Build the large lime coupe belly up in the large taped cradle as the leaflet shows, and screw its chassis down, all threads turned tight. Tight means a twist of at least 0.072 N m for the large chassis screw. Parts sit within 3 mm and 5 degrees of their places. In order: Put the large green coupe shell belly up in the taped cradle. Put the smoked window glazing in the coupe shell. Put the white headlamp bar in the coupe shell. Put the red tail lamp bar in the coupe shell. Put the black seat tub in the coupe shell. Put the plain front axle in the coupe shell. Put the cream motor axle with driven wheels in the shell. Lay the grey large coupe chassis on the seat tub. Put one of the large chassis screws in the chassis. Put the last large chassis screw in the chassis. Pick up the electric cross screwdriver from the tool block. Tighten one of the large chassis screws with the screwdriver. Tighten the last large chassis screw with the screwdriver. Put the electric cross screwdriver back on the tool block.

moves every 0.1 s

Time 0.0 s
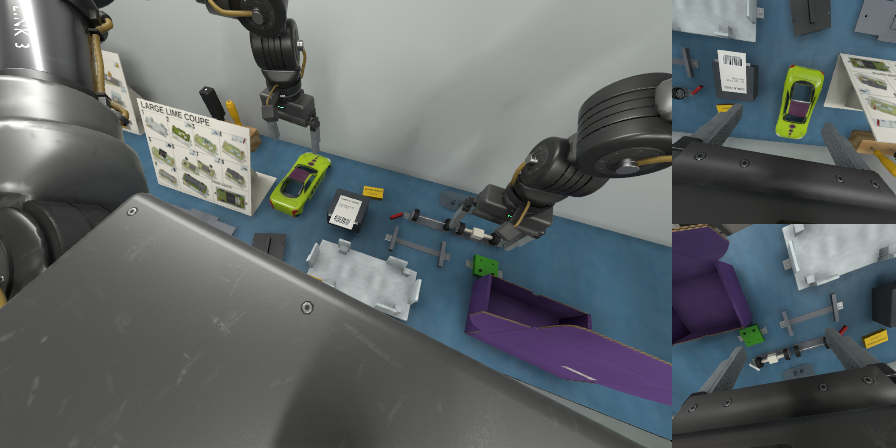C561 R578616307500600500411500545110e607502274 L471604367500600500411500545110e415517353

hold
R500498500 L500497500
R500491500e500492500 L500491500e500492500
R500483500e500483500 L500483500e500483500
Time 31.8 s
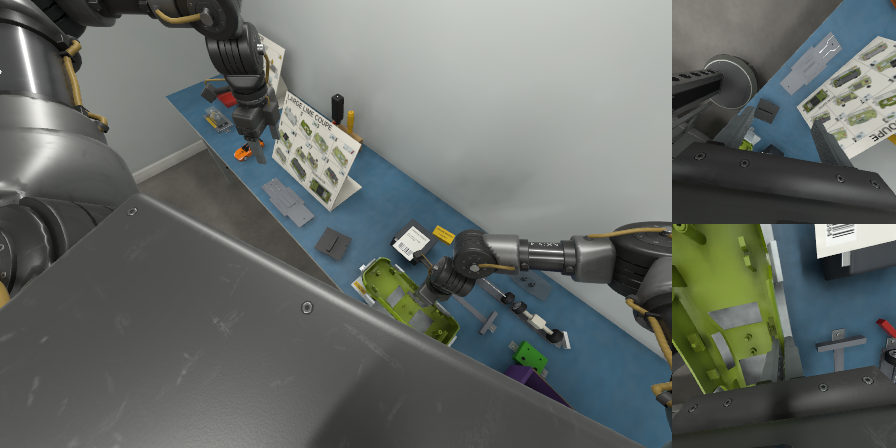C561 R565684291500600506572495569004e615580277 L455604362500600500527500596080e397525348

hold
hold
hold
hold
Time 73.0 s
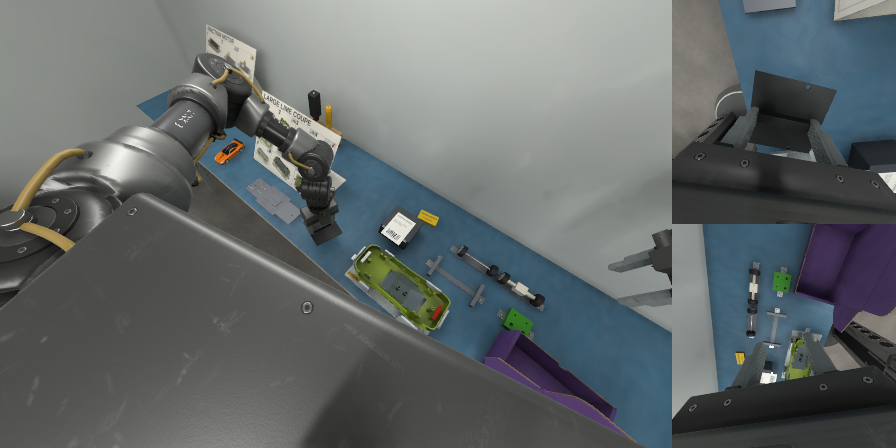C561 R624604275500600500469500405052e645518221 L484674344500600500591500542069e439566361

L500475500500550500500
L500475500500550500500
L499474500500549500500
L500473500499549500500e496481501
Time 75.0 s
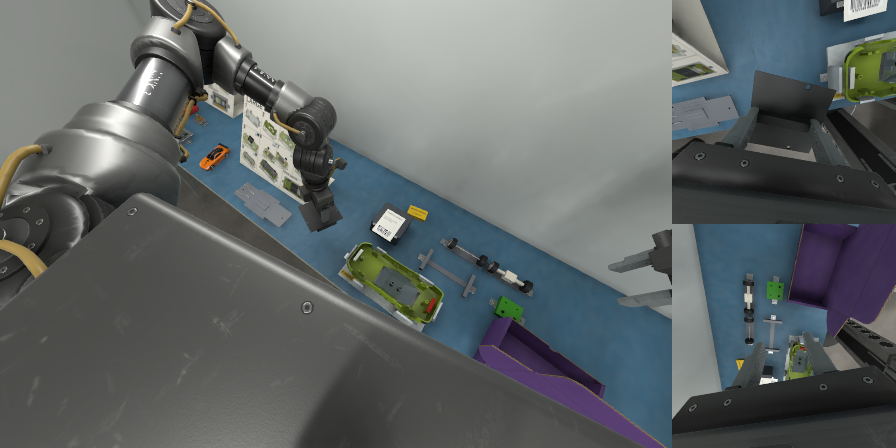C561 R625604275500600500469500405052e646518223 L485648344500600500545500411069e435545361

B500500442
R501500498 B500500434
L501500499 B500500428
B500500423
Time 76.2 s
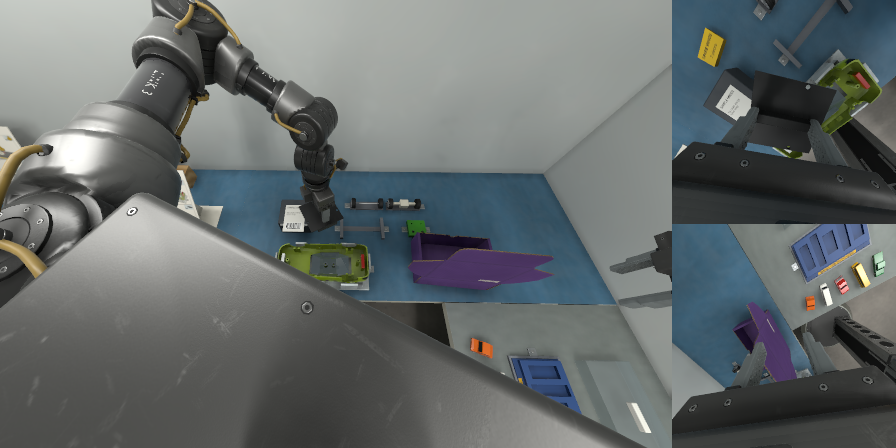C561 R625604275500600500468500405052e646518223 L485648344500600500545500411069e434545361

R498499501 B500500447
L499499500 B500500457
B500500468
R499500501 L498500501 B499500479
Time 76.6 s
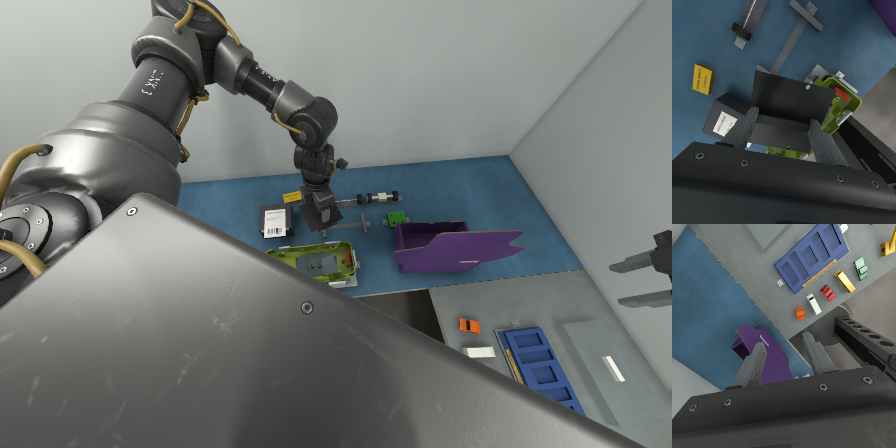C561 R624604275500600501468500405052e645518222 L485648344500600500545500411069e436545362

R499500501500499500500 B499500491
L497500500
R498499501 L498500500
hold
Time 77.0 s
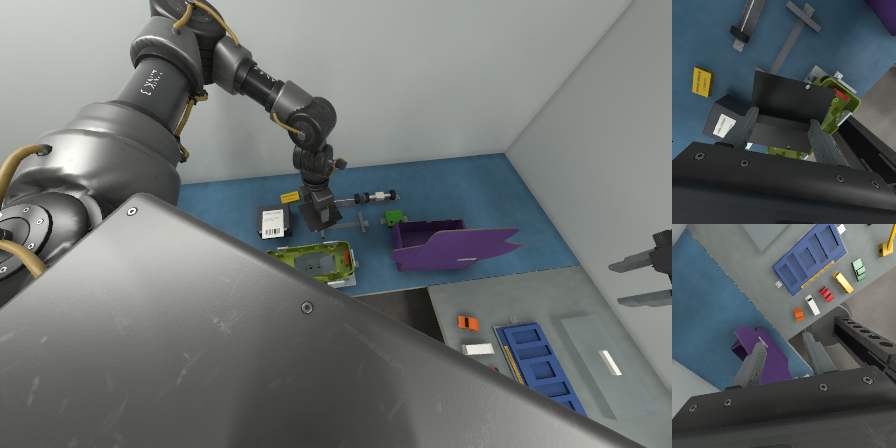C561 R624603275500600501469501405052e646518220 L484648344500600500545500411069e437545362

hold
hold
hold
hold
hold
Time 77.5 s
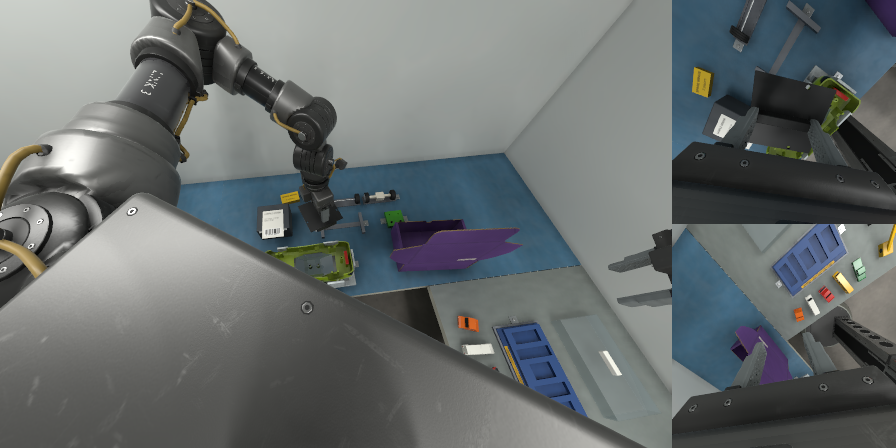C561 R624604275500600501469500405052e645518221 L484648344500600500545500411069e437545362

L499490499500503500500
L499483496500508500500
L496486485500521500500
L492498474500534500500
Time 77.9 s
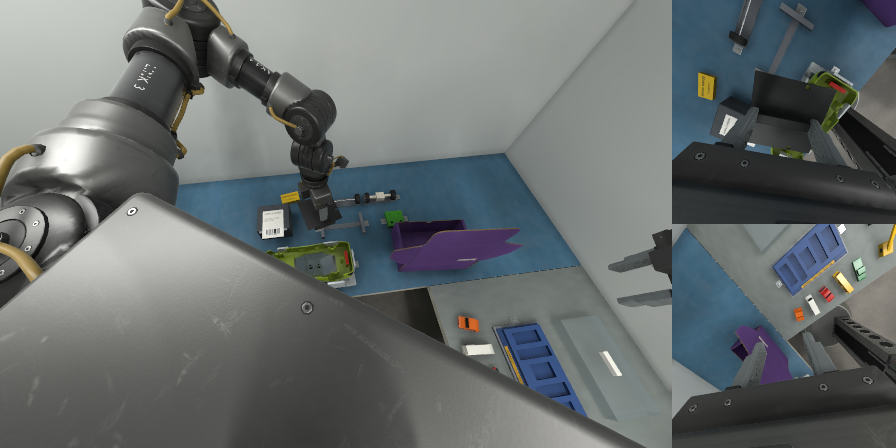C561 R624604275500600500469500405052e646518220 L484644342500600500533500406069e436542362

L490509469500542500500
L491516471499544500500e510514501
L492519474499545500500
L493519477500544500500
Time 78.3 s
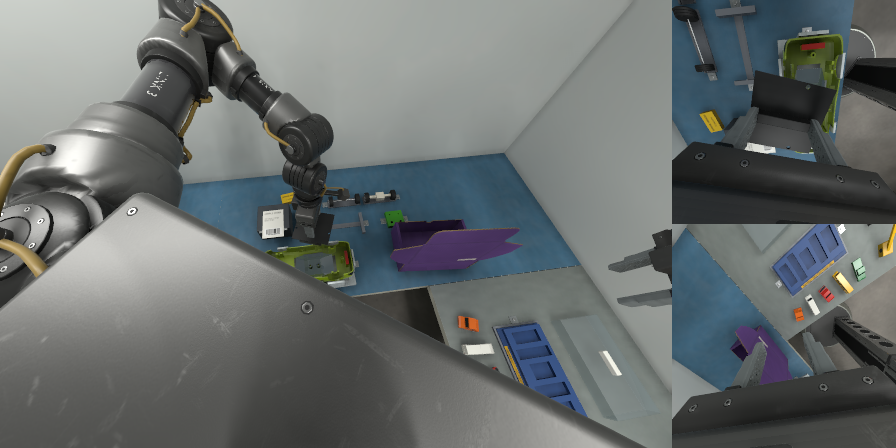C561 R624604275500600501469500405052e646518221 L480649331500600500474500403069e440547362

L493519478500545500500
L493520477500545500500
L493522477499544500500
L493524478500544500500e502536497
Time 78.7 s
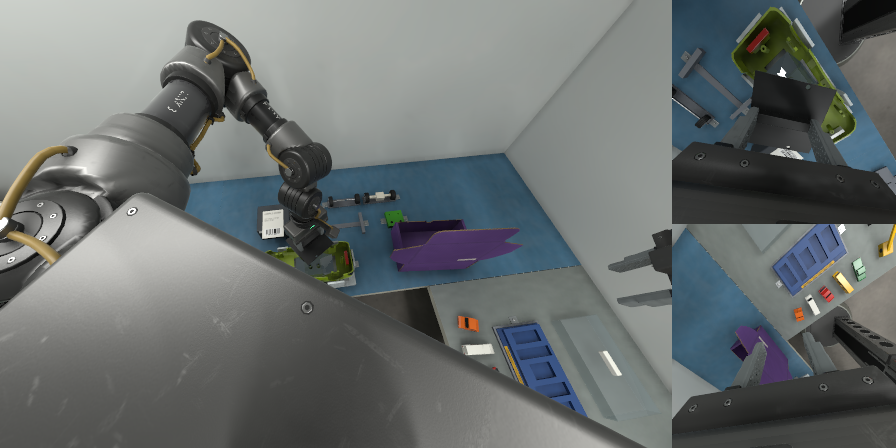C561 R624604275500600501469500405052e646518221 L477657322500600500422500437069e443557362

L493528481500543500500
L494531483500539500500
L496529489500527500500
L499524495500514500500
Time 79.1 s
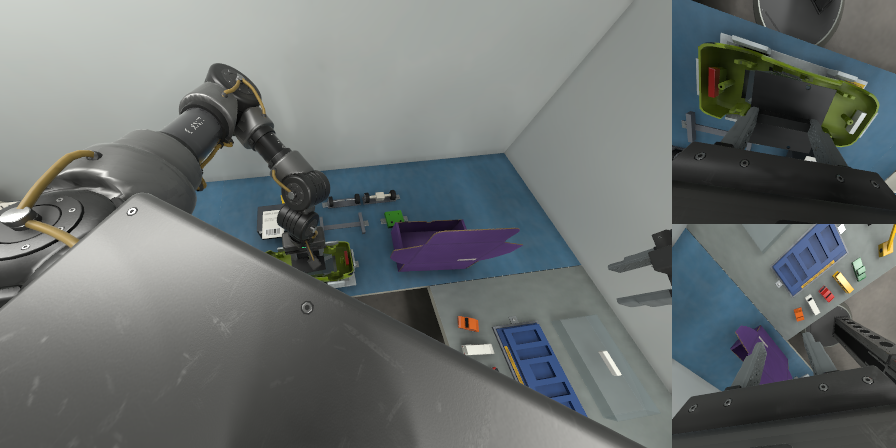C561 R624604275500600501469500405052e646518220 L475669315500600500401500484069e443572360

L500514499500505500500
hold
hold
hold
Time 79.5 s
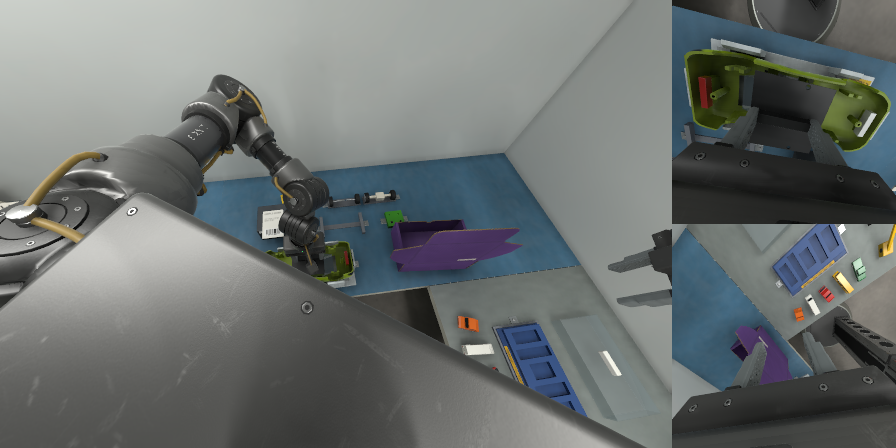C561 R624604275500600501469500405052e646518220 L475673315500600500401500489069e442575359

L498506499500499500500
L496513498500498500500
L496517498
L498515499
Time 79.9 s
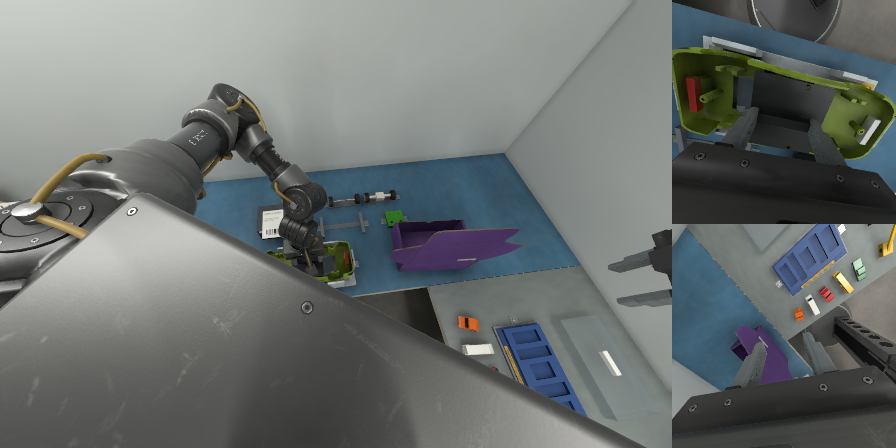C561 R624604275500600501469500405052e646518221 L474678314500600500401500487069e440579358

L499513500
L499511500
L500509500
L500506500
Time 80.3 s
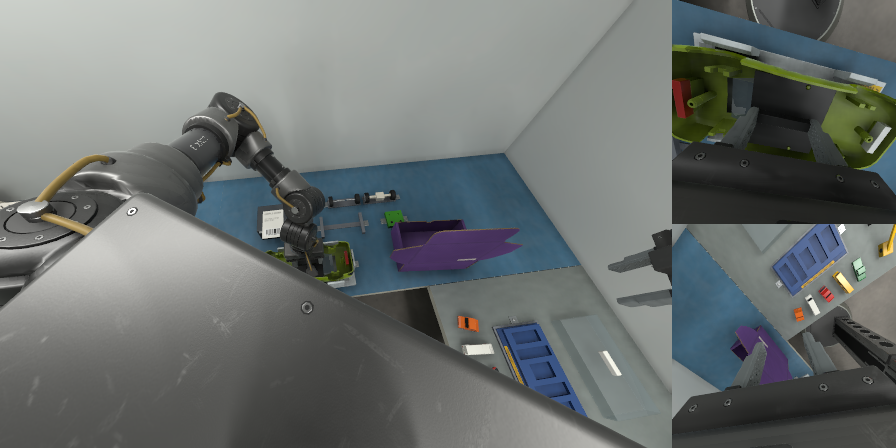C561 R624604275500600501469500405052e646518221 L474682314500600500401500487069e439582357

L500503500501500500500
hold
hold
L500500500500500500510
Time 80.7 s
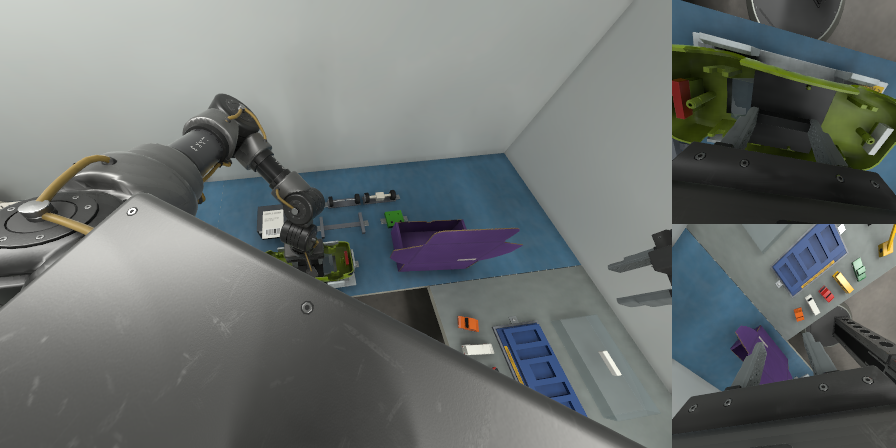C561 R624604275500600501469500405052e646518221 L474682314500600500401500487069e439583356

L500500500500500500507
hold
hold
L500498500
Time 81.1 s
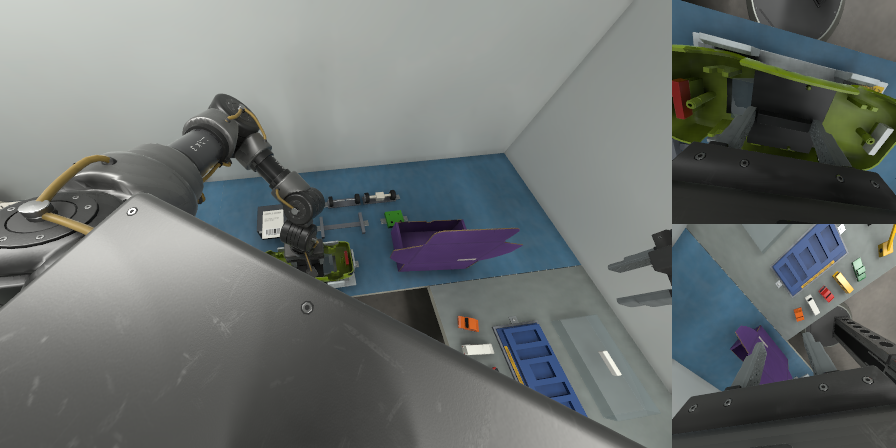C561 R624604275500600501469500405052e646518221 L474683314500600500401500487076e439583356

L500490500
L500480501500499500460
L503469507500495500460
L508465516500490500460e506465510
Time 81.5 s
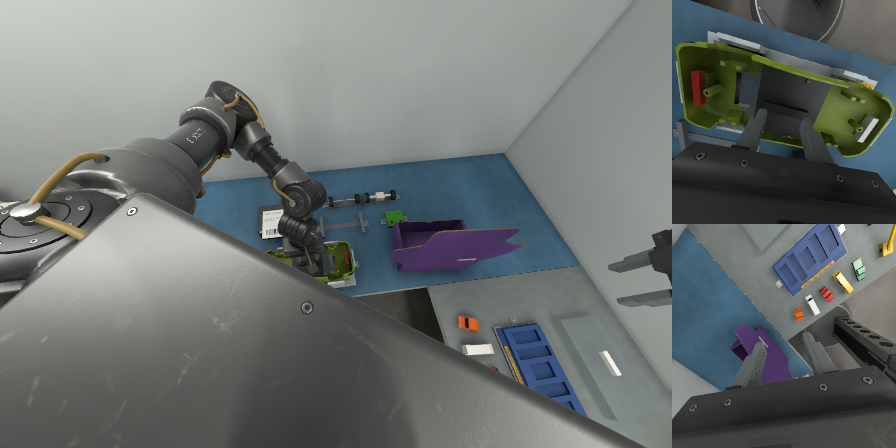C561 R624604275500600501469500405052e646518221 L475673316501600500402501483040e440578358

L514473531500483501500
L519485543500477501500
L522495550500472500500
L523499551500470499500
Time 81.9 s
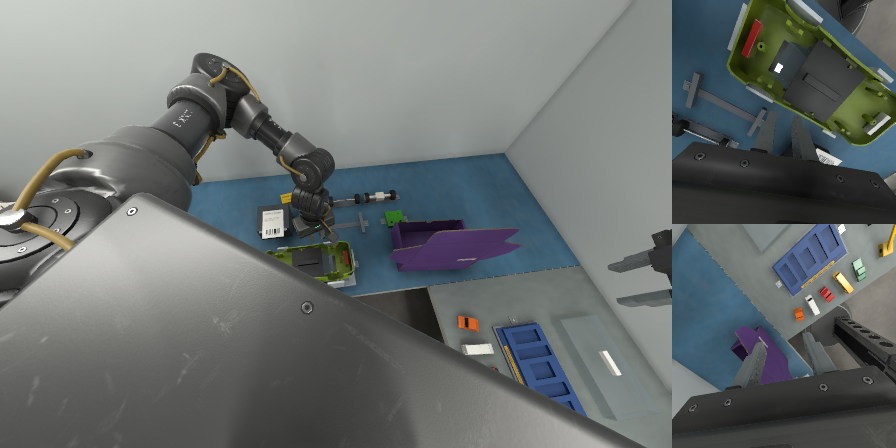C561 R624604275500600501469500405052e645518221 L482668333500600500413500451022e439567361

L522503551500468500500
L523505550500467500500
L523506549500467500500
L523506550500467499500
